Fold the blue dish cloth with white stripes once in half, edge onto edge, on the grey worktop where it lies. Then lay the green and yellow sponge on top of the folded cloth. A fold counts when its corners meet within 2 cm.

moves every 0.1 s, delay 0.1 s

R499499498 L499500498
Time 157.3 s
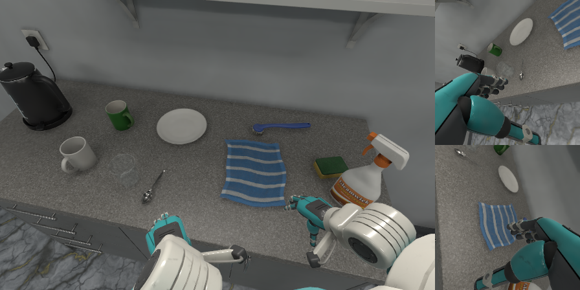C550 R543607289500600500458500591063t510492581i514569582m503570583r492570580l481569568e580562229 L489591274500600500542500409063t510508581i514431582m503430583r492430580l481431568e463584227

hold
Rr500493501l500499501
R500500499i501500500m501500500r500472496l501484505 L500499499
Ri502500500r501461481l504464497
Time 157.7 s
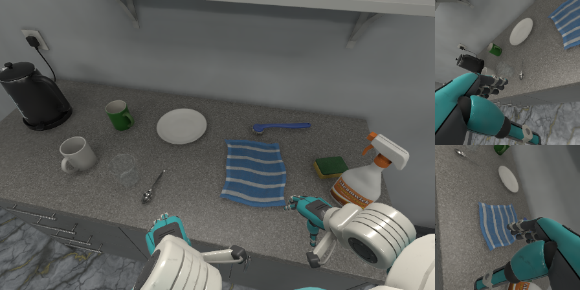C550 R543607289500600500458500591063t510492581i514569582m503570583r492569581l481568568e580562229 L489591274500600500542500409063t510508581i514431582m503430583r492430580l481431568e463584227

Rm501500500r502466465l505460479
Rm501500500r501484468l503474470
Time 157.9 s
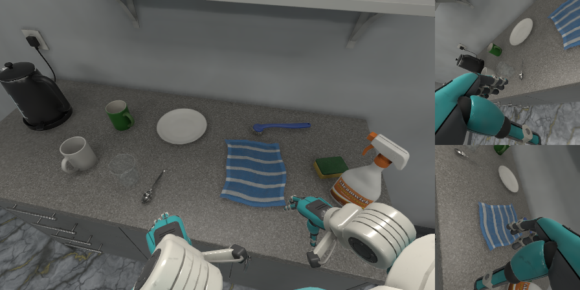C550 R543607289500600500458500591063t510492581i515569582m503570583r492542576l483551572e580562229 L489591274500600500542500409063t510508581i514431582m503430583r492430580l481431568e463584227

Rr501497482l501492476
Rl500501490
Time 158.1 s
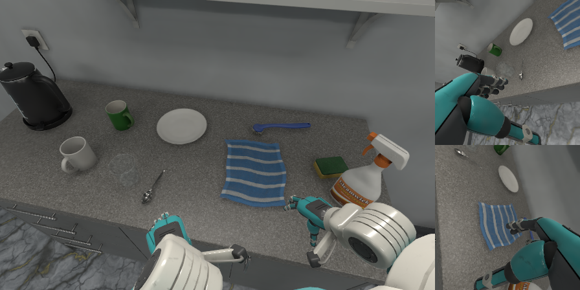C550 R543607289500600500458500591063t510492581i516569582m504570583r493526550l486525552e580562229 L489591274500600500542500409063t510508581i514431582m503430583r492430580l481431568e463584227

Rt500502501i500499501m500499500l500501495
R497502505500503500500i500498501m500498500l501500499
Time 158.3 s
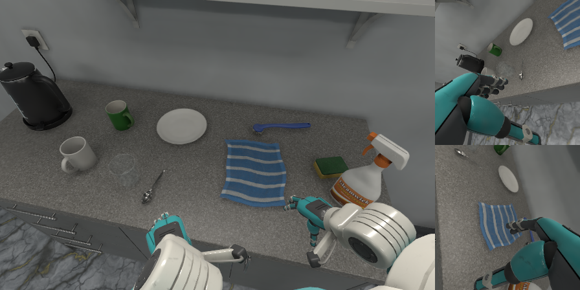C550 R543607289500600500458500591063t510492581i516569582m504570583r493527544l486525543e580562229 L489591274500600500542500409063t510508581i514431582m503430583r492430580l481431568e463584227

R494505516500507500500t500501500m500499500l500500498
R490504528500511500500t500505500i500497500m500495500
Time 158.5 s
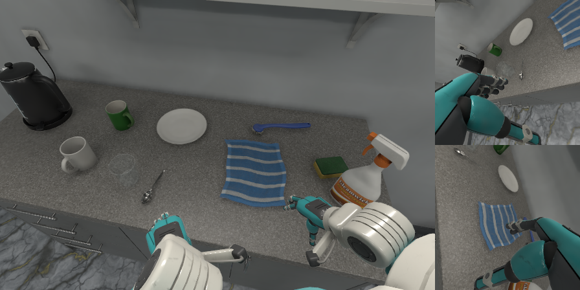C550 R543607290500600499459500591063t510493582i516568583m504569583r494527544l486526540e579563230 L489591274500600500542500409063t510508581i514431582m503430583r492430580l481431568e463584227

R487502537501515500500t500505500i500496500m500495500
R486492541501517500500t500506500i500496500m500495500
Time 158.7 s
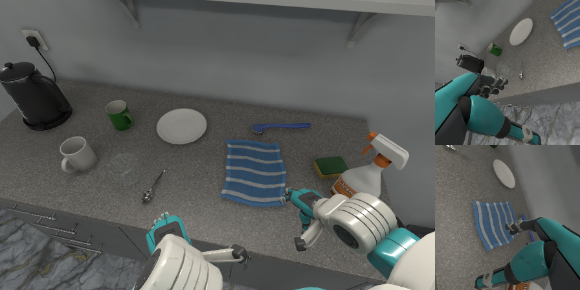C550 R542608294500600499464501593063t510494582i516567583m504568583r494527544l486526540e576568234 L489591274500600500542500409063t510508581i514431582m503430583r492430580l481431568e463584227

R486480541500517500500t500506500i500496500m500495500
R487469537500515500500t500506500i500496500m500495500
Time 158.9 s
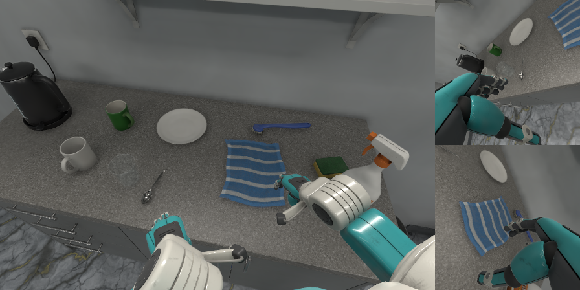C550 R539609302500600500476500597056t510498582i516564583m504564583r494527544l486526539e570574242 L489591274500600500542500409063t510508581i514431582m503430583r492430580l481431568e463584227

R489461531501513500500t500506500i500496500m500495500
R490458527501511500500t500505500i500496500m500495500
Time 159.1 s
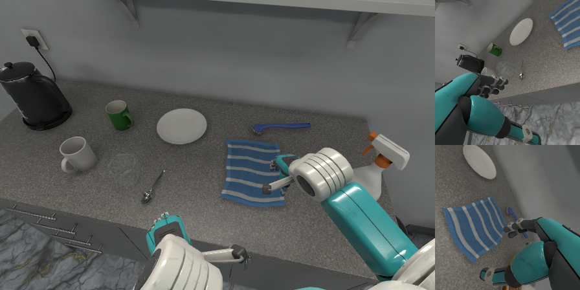C550 R536602313500600499490500600048t510503582i516561583m504561583r494527544l486526539e566577251 L489591274500600500542500409063t510508581i514431582m503430583r492430580l481431568e463584227

R491458524500510500500t500504500i500496500m500495500
R493463520500509500500t500503500i500496500m500495500
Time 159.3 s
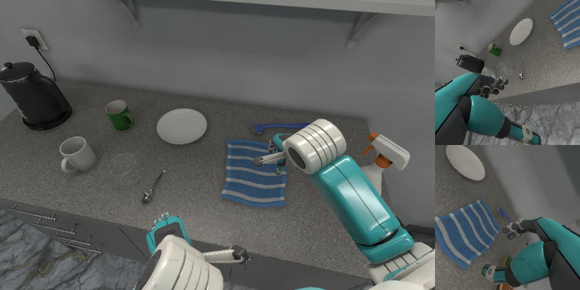C550 R533593319500600500499500600042t510506582i516558583m504558583r494527544l486526539e562577260 L489591273500600500542500409063t510508581i514431582m503430583r492430580l481431568e464584226

R495471514500507500500i500496500
R496482507t500505500i500498500r500500499
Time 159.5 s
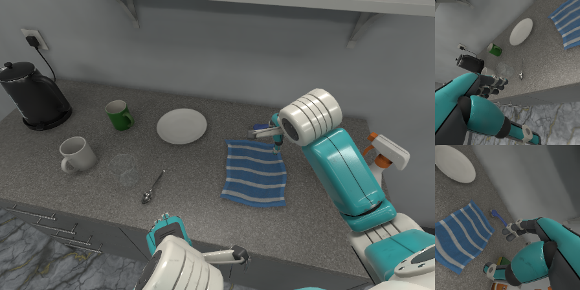C550 R532586323500600500504500600038t510508582i516557583m504555583r494527544l486526539e559575268 L489591273500600500542500409063t510508581i514431582m503430583r492430580l481431568e464584226

R498492502t501517497i499493499m500493498r500500498l501500499
Rt500499500i500499500m500499500r500499500l501500500
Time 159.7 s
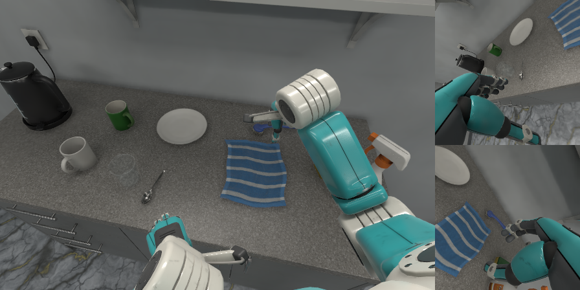C550 R531581326500600500509500600034t510509582i516554583m504553583r494527544l486526539e557574272 L489591273500600500542500409063t510508581i514431582m503430583r492430580l481431568e464584226

Rm500501500
Rt499491501r500500501l500500501
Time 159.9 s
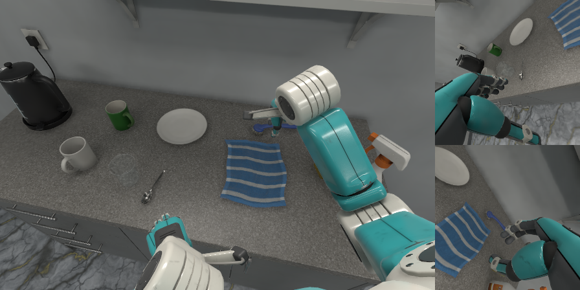C550 R531580326500600500509500600022t511518581i515550583m504549582r494527543l486526539e557574272 L489591273500600500542500409063t510508581i514431582m503430583r492430580l481431568e464584226

hold
R499500498
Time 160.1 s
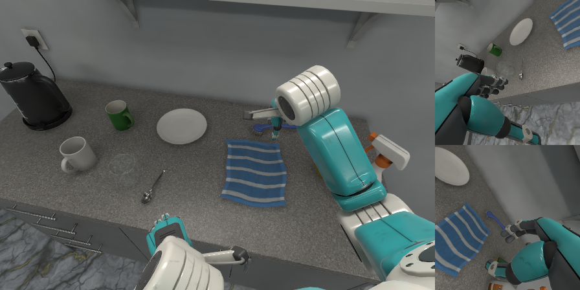C550 R531580326500600500509500600032t510510582i516553583m504552582r494526544l486526539e557574273 L489591273500600500542500409063t510508581i514431582m503430583r492430580l481431568e464584226

R499500497
R499499497
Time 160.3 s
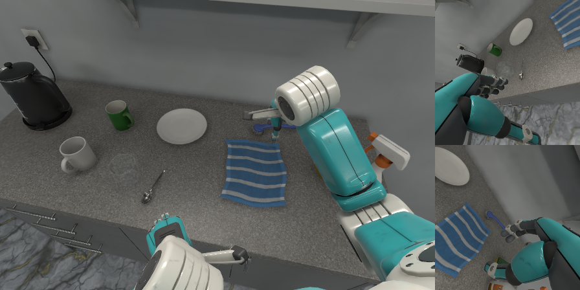C550 R531580326500600500508500600033t510509582i516553583m504552582r494527544l486526539e557574272 L489591273500600500542500409063t510508581i514431582m503430583r492430580l481431568e464584226

hold
R499499498
hold
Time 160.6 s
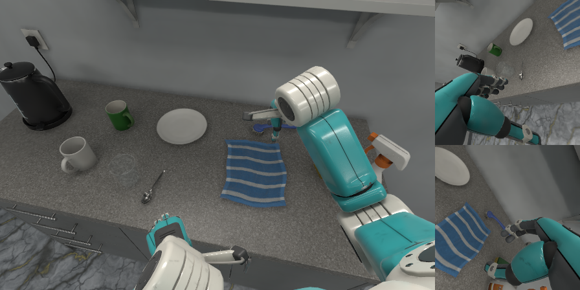C550 R531580326500600500508500600033t510509582i516553583m504552582r494527544l486526539e557574272 L489591273500600500542500409063t510508581i514431582m503430583r492430580l481431568e464584226

L499500498
R499502498 L499502498
R499506498e498507500 L499506498e500506501
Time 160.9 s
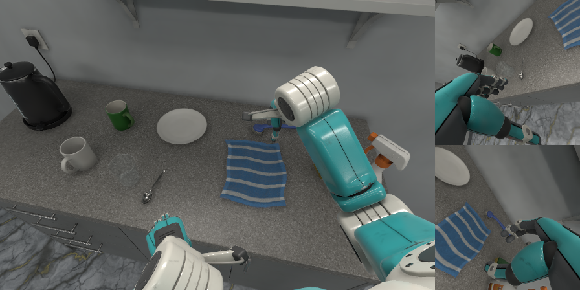C550 R531580326500600500508500600033t510509582i516553583m504552582r494527544l486526539e557574272 L489591273500600500542500409063t510508581i514431582m503430583r492430580l481431568e464584226

R500510498e497513501 L500510498e501512502
R500513498e497517502 L500514498e501516502
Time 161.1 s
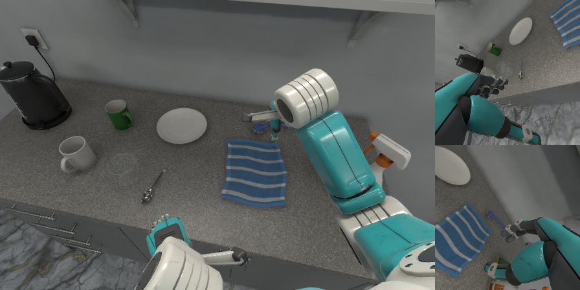C550 R531581326500600500508500600033t510509582i516553583m504552582r494527544l486526539e557573272 L489591273500600500542500409063t510508581i514431582m503430583r492430580l481431568e463583226

R500517498e498519501 L499518499e500519501
R499522498e499522500 L499522499e499521500
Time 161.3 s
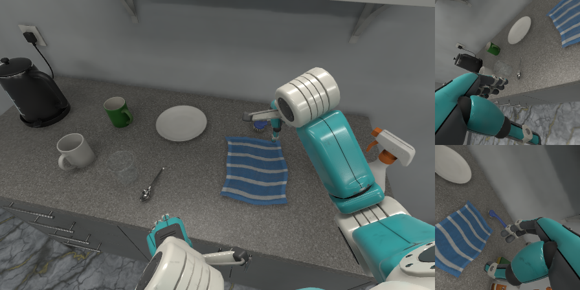C550 R531581326500600500508500600033t510509582i516553583m504552582r494527544l486526539e556573272 L489591273500600500542500409063t510508581i514431582m503430583r492430580l481431568e464583226

R499525498e498523499 L499525498e499522499
R500525498e498523499 L500525498e499522498
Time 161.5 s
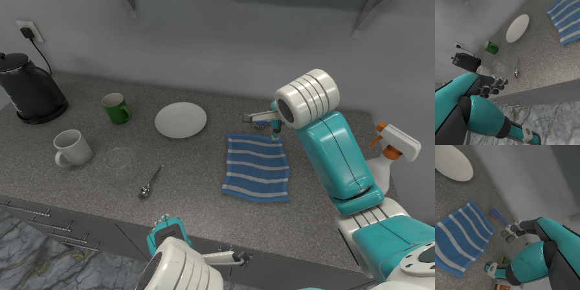C550 R531581326500600500508500600033t510509582i516553583m504552582r494527544l486526539e556574271 L489592273500600500542500409063t510508581i514431582m503430583r492430580l481431568e463583226

R500522498e498522500 L500522498e500521500
R499520499e498521501 L499520498e500521501
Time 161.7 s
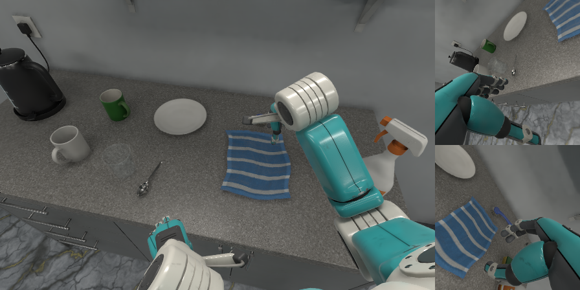C550 R531582325500600500508500600033t510509582i516553583m504552582r494527544l486526539e556574271 L490593273500600500542500409063t510508581i514431582m503430583r492430580l481431568e463583225

R499519499e498521502 L499520499e500521501
R499520498e499521501 L499521499e500521501
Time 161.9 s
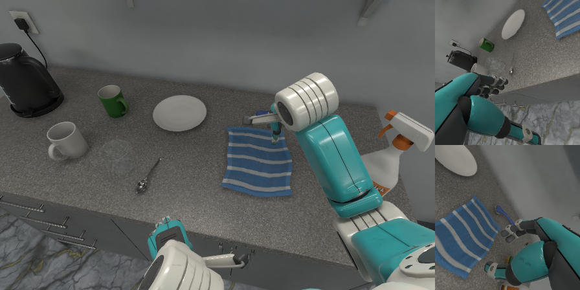C550 R531582326500600500508500600033t510509582i516553583m504552582r494527544l486526539e556575271 L490592273500600500542500409063t510508581i514431582m503430583r492430580l481431568e463584225

R500521498e499521500 L500521498e500521500
R500520498e499521501 L500520498e501521501
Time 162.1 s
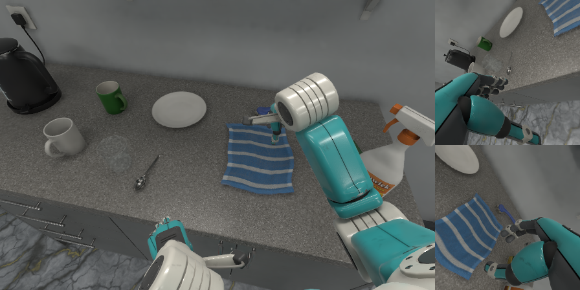C550 R531582325500600500508500600033t510509582i516553583m504552582r494527544l486526539e556574270 L490593273500600500542500409063t510508581i514431582m503430583r492430580l481431568e463583225

R500520498e499521501 L500521498e501521501
R499520498e498521502 L499520499e501521501
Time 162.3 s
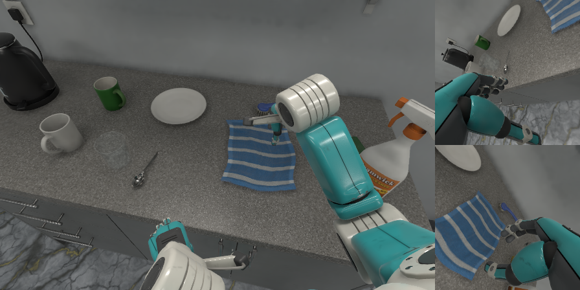C550 R531582325500600500509500600033t510509582i516553583m504552582r494527544l486526539e556576270 L490593272500600500542500409063t510508581i514431582m503430583r492430580l481431568e464584224

R499519499e498521502 L499519499e501521501
R499520499e499521501 L499520498e500521501
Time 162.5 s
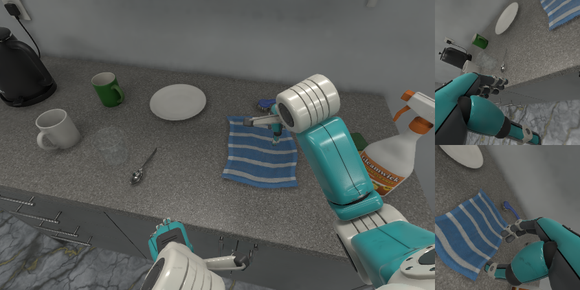C550 R531582325500600500509500600033t510509582i516553583m504552582r494527544l486526539e556576270 L490593272500600500542500409063t510508581i514431582m503430583r492430580l481431568e464584224

R500520498e499521501 L500520498e500521501
R500521498e499522500 L500521498e501521500
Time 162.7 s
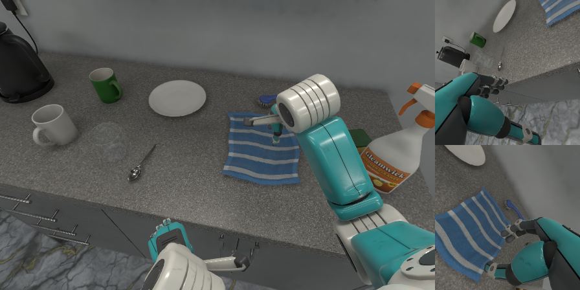C550 R531582325500600500508500600033t510509582i516553583m504552582r494527544l486526539e556575270 L490593272500600499542500409063t510508581i514431582m503430583r492430580l481431568e464583224

R500520498e498521501 L500520499e501521501
R499519498e498521502 L499519499e501521501
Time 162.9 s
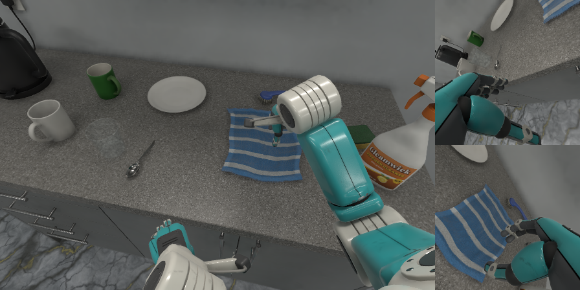C550 R532582324500600500508500600033t510509582i516553583m504552582r494527544l486526539e556575269 L490593272500600500542500409063t510508581i514431582m503430583r492430580l481431568e464583223

R499519499e499521502 L499520499e501521501
R499520499e499521502 L500521498e501521500
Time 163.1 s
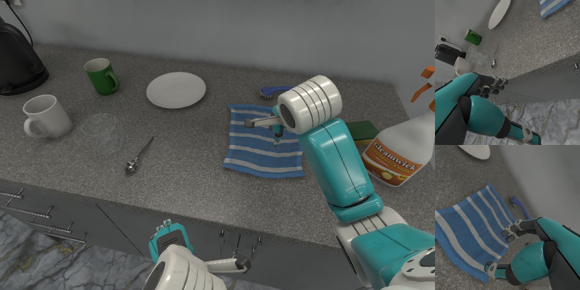C550 R532582324500600500508500600033t510509582i516553583m504552582r494527544l486526539e555576269 L490592272500600500542500409063t510508581i514431582m503430583r492430580l481431568e465584223

R500520498e499521501 L500521498e501521500
R500519498e498521501 L500520498e501521501
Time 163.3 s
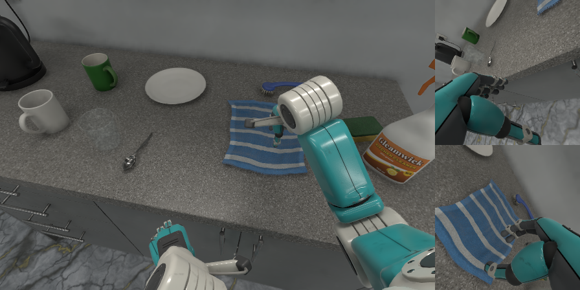C550 R532582324500600500508500600033t510509582i516553583m504552582r494527544l486526539e556575269 L490593271500600500542500409063t510508581i514431582m503430583r492430580l481431568e465583223

R500520498e498521501 L499520499e500521501
R499519499e498521502 L499519499e501521501
